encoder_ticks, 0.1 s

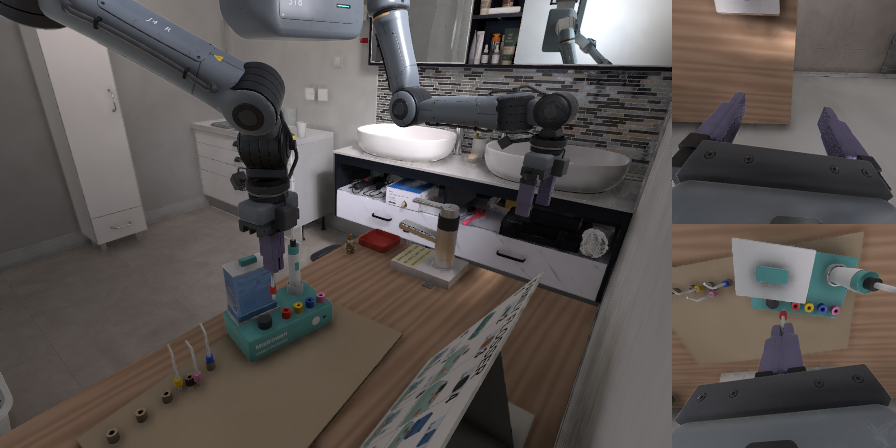R joints 58 61 -99 112 -60 -27 120, 321 -304 989, 0 0 -100, -26 97 0, 3. L joints 15 1 1 84 5 -99 -6, 518 266 1013, 0 0 -100, 0 100 0, 94. Torso joints 672. Base. Camera 823 -595 1320, -69 60 -41, 65 76 0
2706,2742,926,3321,1366,1737,3410,3,2216,2060,2055,3009,2110,919,1976,94,672,0,0,2048

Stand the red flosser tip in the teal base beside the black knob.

2692,2718,932,3316,1367,1724,3527,0,2216,2060,2055,3010,2110,917,1976,94,671,0,0,2048
